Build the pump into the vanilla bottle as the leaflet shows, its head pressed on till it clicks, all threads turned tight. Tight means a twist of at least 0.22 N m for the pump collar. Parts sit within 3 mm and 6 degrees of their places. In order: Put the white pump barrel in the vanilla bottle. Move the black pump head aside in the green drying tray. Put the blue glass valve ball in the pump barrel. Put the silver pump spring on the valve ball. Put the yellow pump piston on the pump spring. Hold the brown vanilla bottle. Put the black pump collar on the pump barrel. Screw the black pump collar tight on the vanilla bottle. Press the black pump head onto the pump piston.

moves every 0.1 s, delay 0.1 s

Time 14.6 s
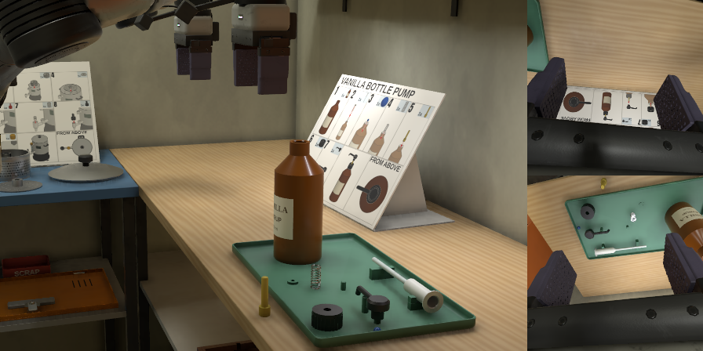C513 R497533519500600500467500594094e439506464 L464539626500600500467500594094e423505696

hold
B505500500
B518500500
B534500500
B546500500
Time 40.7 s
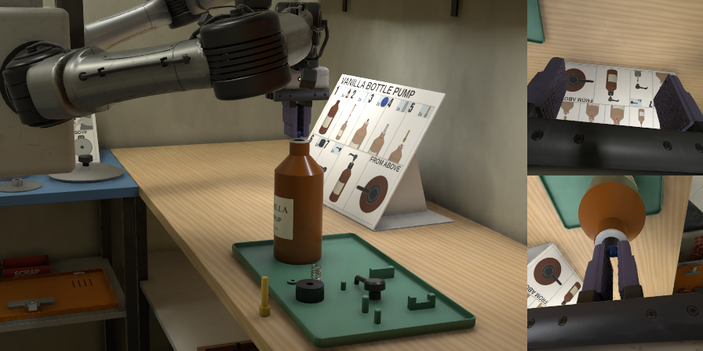C513 R512559575500600500405500469010e493520496 L493539635500600500467500594094e452505705

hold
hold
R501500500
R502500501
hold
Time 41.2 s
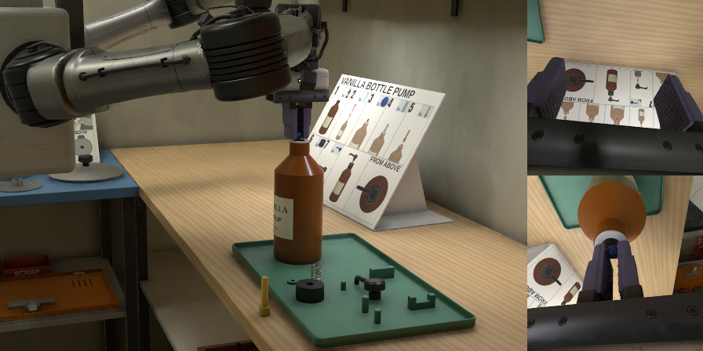C513 R512559575500600500405500469010e493520496 L493539635500600500467500594094e452505705

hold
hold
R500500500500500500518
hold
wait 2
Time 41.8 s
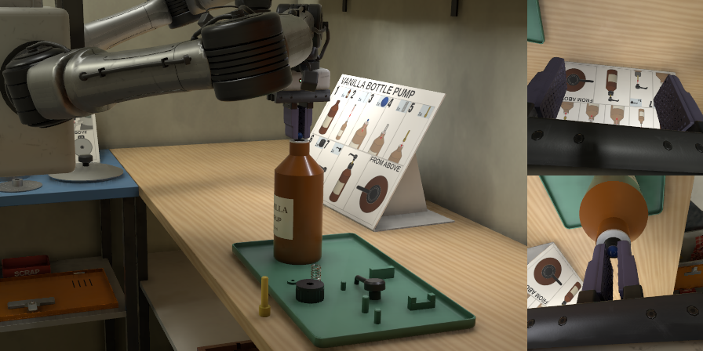C513 R513559575500600500405500469010e493520496 L493539636500600500467500594094e452505705

hold
hold
hold
hold
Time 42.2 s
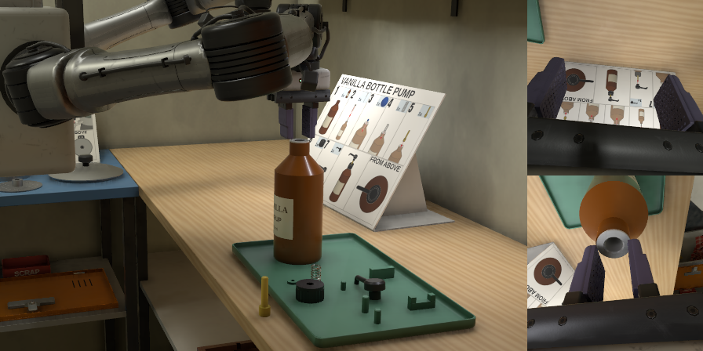C513 R513559575500600500405500469028e493520496 L493539636500600500467500594094e452505705

R500498499e499496500
R501488494e495492495
R502479485
R504482469
R506493455
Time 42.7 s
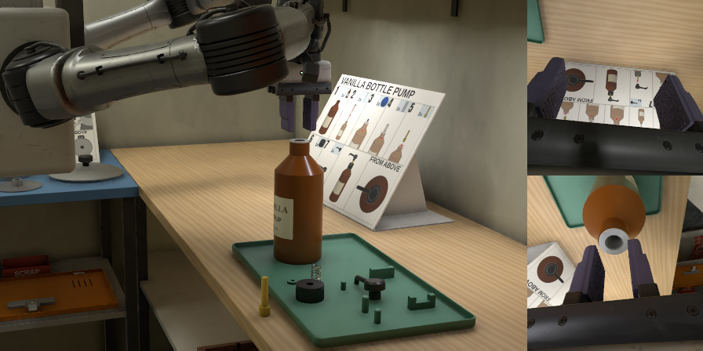C513 R513555573500600500405500469028e491517494 L493539636500600500467500594094e452505705

R506511452
R505527457
R505539465
R505545470
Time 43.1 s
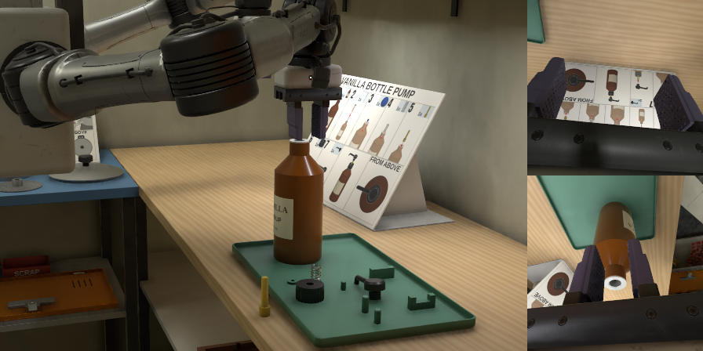C513 R516558554500600500405500469028e481523481 L493539635500600500467500594094e452505705

R504547474e483515484
R503549476
R502547479
R502544482
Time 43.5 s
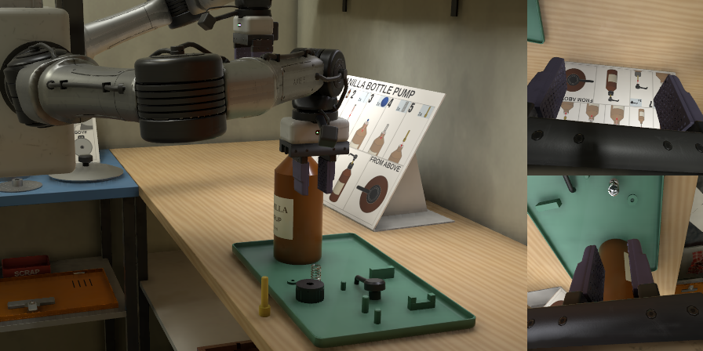C513 R518578542500600500405500469028e474531473 L493539635500600500467500594094e452505705

R502533487
R501522492500500500500
R501512496
R500507497
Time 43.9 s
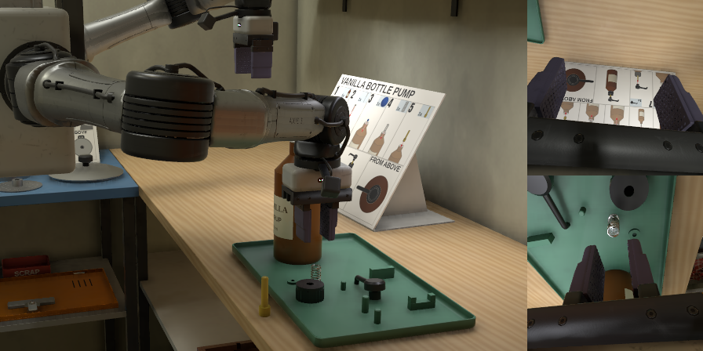C513 R518593536500600500405500469028e471535471 L493539636500600500467500594094e452505705

hold
R500500500
hold
hold
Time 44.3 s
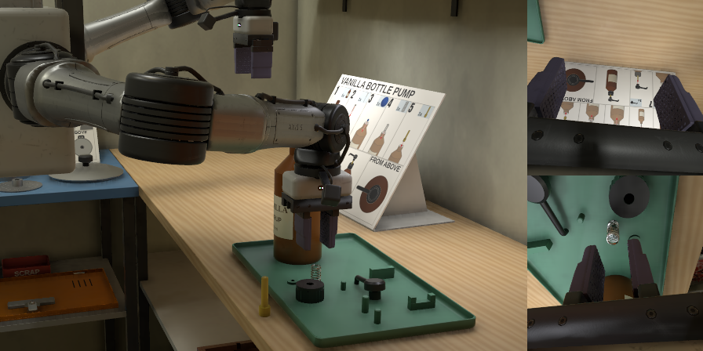C513 R518594536500600500405500469028e470536471 L493539635500600500467500594094e452505705

R501511501
R502522502
R501525502
R501521502
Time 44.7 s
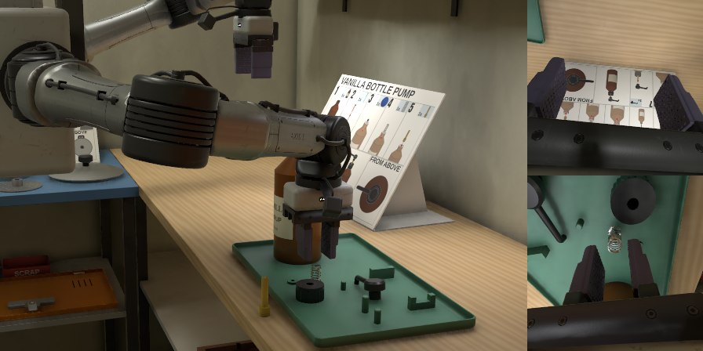C513 R519599536500600500405500469028e471537472 L493539635500600500467500594094e452505705

R500515500
R500508499
hold
hold
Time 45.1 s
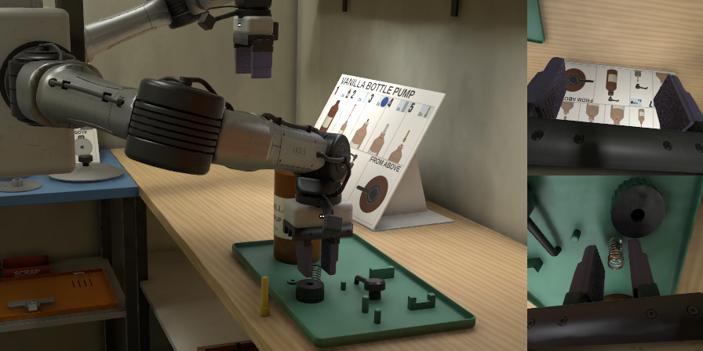C513 R519606536500600500405500469028e473538473 L493539636500600500467500594094e452505705

hold
R500500500500500500482
hold
hold
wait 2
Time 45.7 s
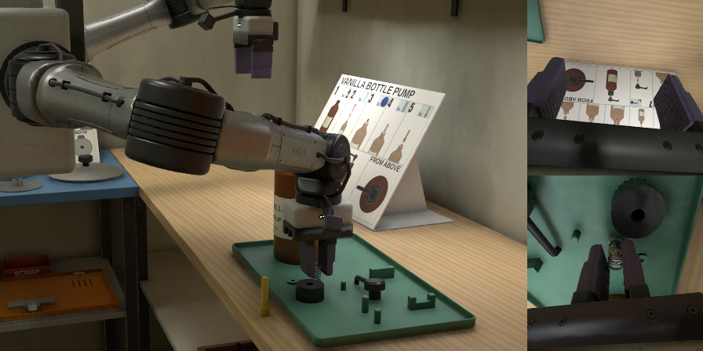C513 R519606536500600500405500469015e473538473 L493539636500600500467500594094e452505705

hold
R499492502
R499478505e501492500
R499463511e502489502
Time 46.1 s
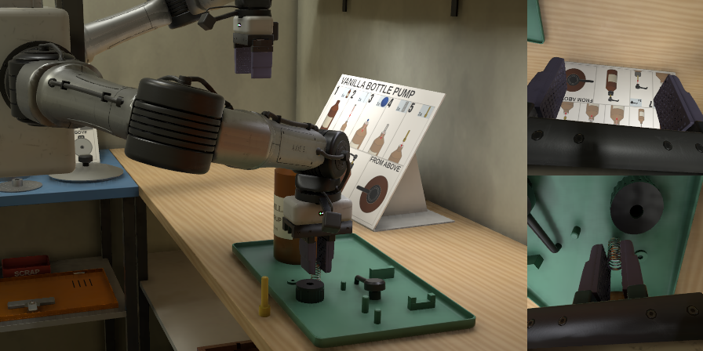C513 R519604537500600500405500469015e473538472 L493539636500600500467500594094e452505705

R498454517e506486506
R497449523
R497448525
R497449525
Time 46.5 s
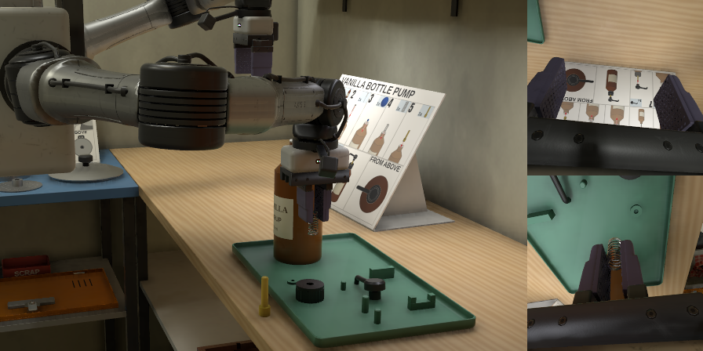C513 R518586543500600500405500469015e475532474 L493539635500600500467500594094e452505705

R497450525
R496450526
R496450527e516476520
R497451527e516475522
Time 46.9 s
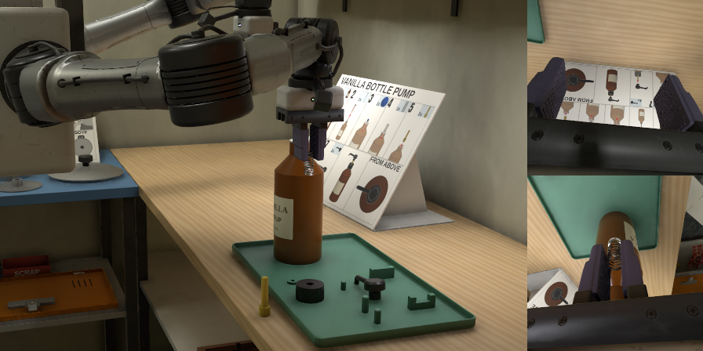C513 R516562556500600500405500469015e481526481 L493539635500600500467500594094e452505705

R497451529e516475524
R496463530e516478526
R496485531e515486524
R496505524e511496516
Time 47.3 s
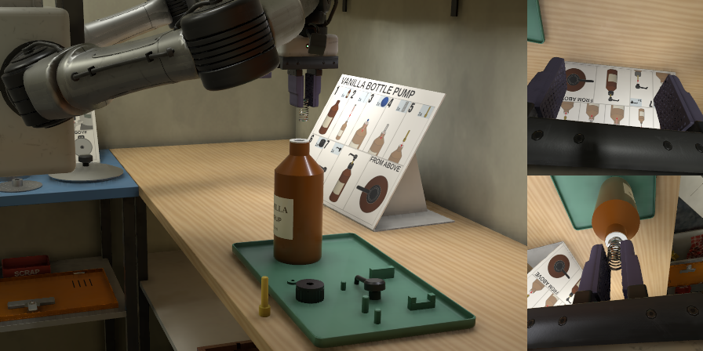C513 R514544568500600500405500469015e488515491 L493539635500600500467500594094e452505705

R498516512
R499517503
R500512499
R500506499
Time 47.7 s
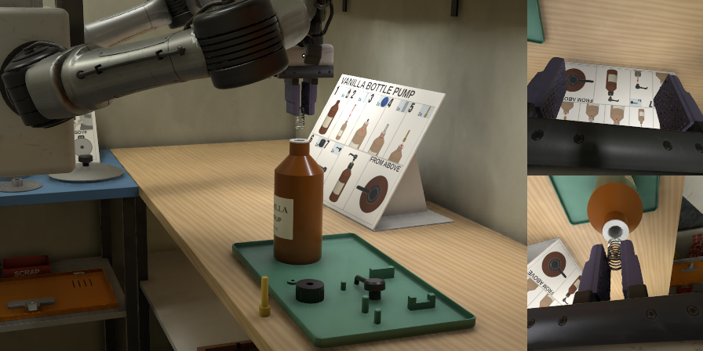C513 R513550573500600500405500469015e491515495 L493539635500600500467500594094e452505705

hold
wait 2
R500501500
R500503500
R500504500
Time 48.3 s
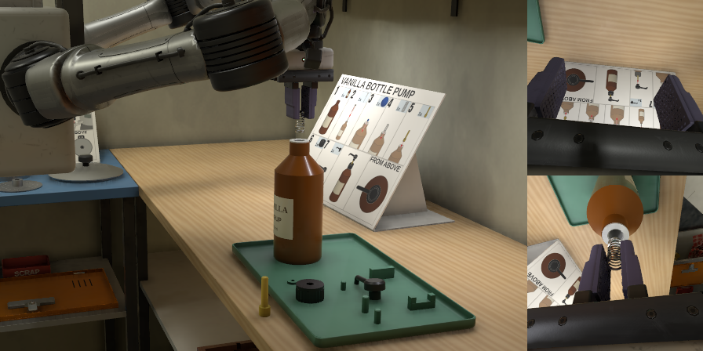C513 R513551573500600500405500469015e491516495 L493539635500600500467500594094e452505705

R500505499
R500505499
R500506500
R500506500
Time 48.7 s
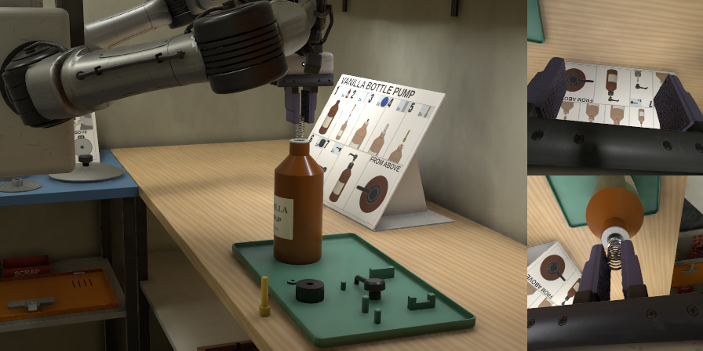C513 R513552572500600500405500469015e491517494 L493539636500600500467500594094e452505705

R500505500
R499505500
R499506500
R500500500
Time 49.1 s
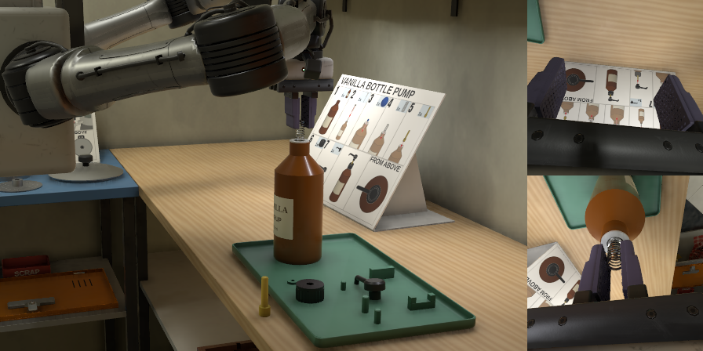C513 R513554572500600500405500469015e491518494 L493539636500600500467500594094e452505705

hold
hold
hold
hold
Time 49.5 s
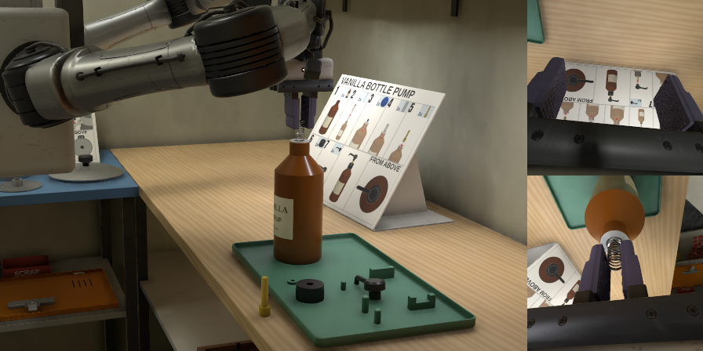C513 R513555572500600500405500469015e491518494 L493539636500600500467500594094e452505705

hold
hold
R499500500
R499502500
R500503500
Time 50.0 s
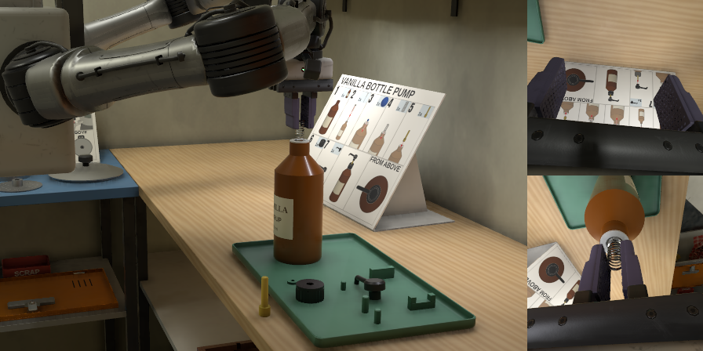C513 R513554572500600500405500469015e491518494 L493539636500600500467500594094e452505705

R500505500
R500505500
R500505500
R500505500
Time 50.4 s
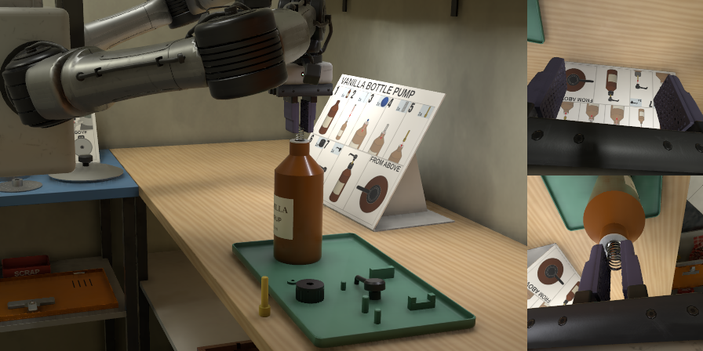C513 R513556572500600500405500469015e491519494 L493539636500600500467500594094e452505705

R500505500
R500504500
R500504500
R500503500
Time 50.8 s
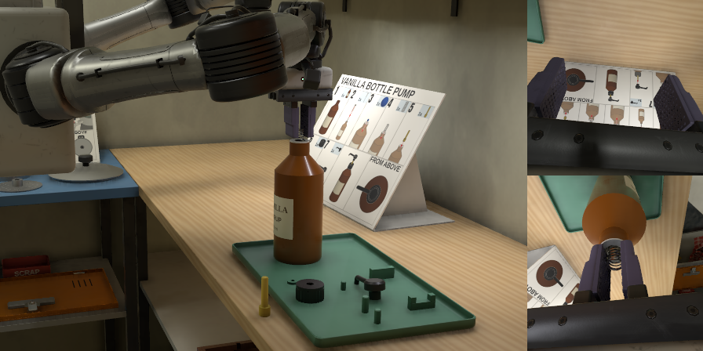C513 R513558572500600500405500469015e491520494 L493539636500600500467500594094e452505705

R500502500
hold
hold
R500500500500500500510
hold
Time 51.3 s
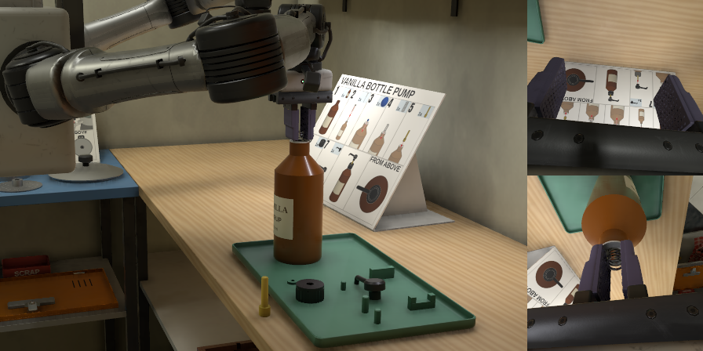C513 R513559572500600500405500469015e491520494 L493539636500600500467500594094e452505705

hold
hold
hold
R498494494
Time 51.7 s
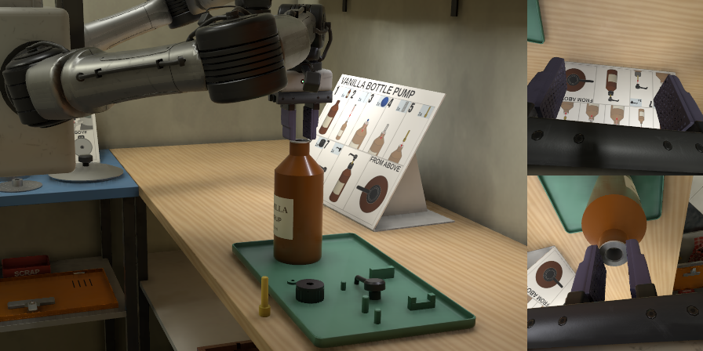C513 R513559572500600500405500469025e491520494 L493539636500600500467500594094e452505705

R496486485
R493484471
R489487457
R487498450
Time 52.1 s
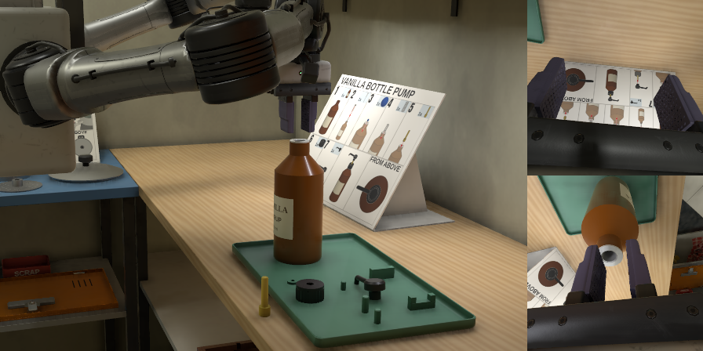C513 R512555566500600500405500469025e487520489 L493539636500600500467500594094e452505705

R488511450
R489522453
R489529456
R490533459
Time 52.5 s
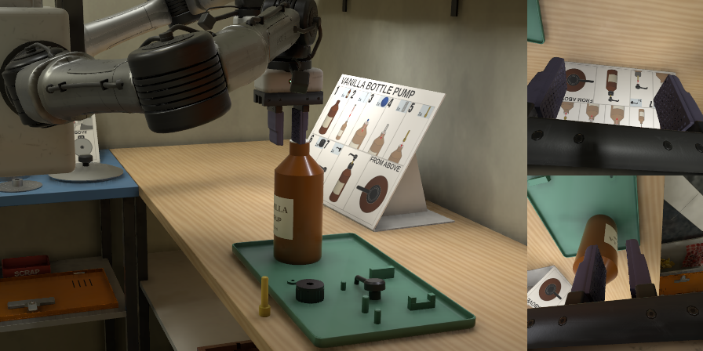C513 R507557548500600500405500469025e472527473 L493539635500600500467500594094e452505705

R490536460
R491537462
R491538464
R492538465
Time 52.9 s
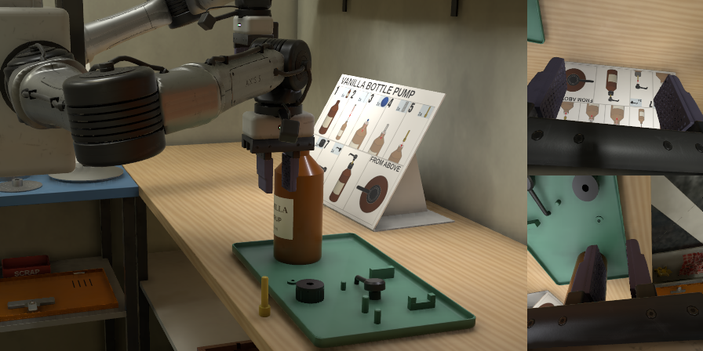C513 R503573528500600500405500469025e455534462 L493539635500600500467500594094e452505705

R492537467
R494530473e473508492
R496520481
R498511489
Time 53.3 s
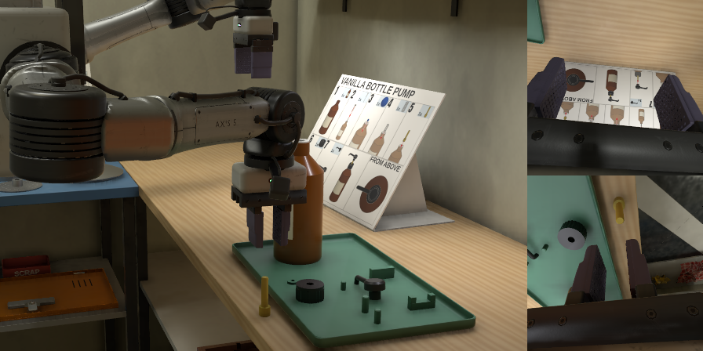C513 R500588514499600500405500469025e442538457 L493539635500600500467500594094e452505705

R499506495
R500503498
R500501499
hold
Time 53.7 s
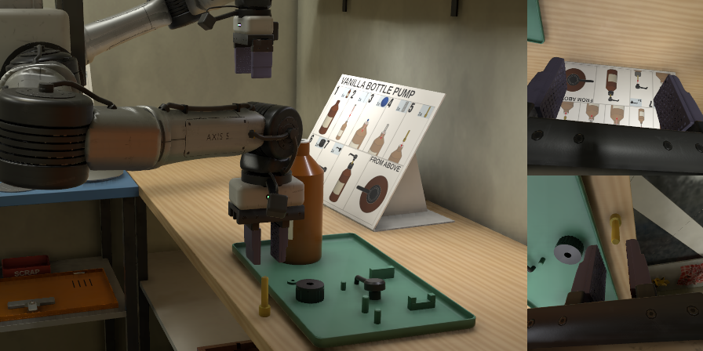C513 R499592511500600500405500469025e439539456 L493539636500600500467500594094e452505705

hold
R500511500
R500522500
R499525500
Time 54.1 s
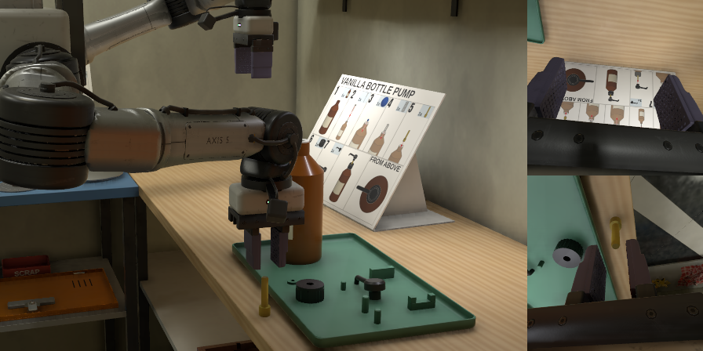C513 R499593511500600500405500469025e439539456 L493539635500600500467500594094e452505705

R500521500
R500514500
R500507500
hold
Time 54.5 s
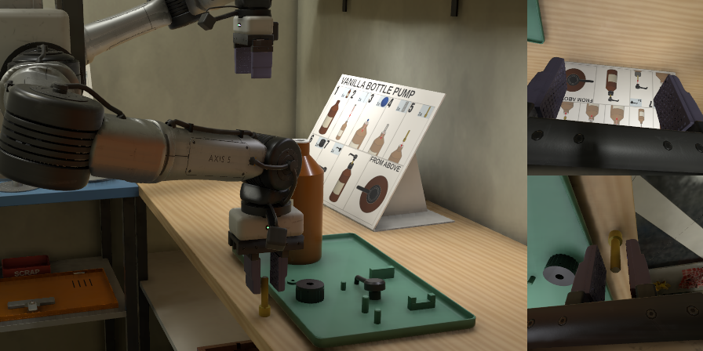C513 R499603511500600500405500469025e441539456 L493539636500600500467500594094e452505705

hold
hold
R500500500500500499482
hold
hold
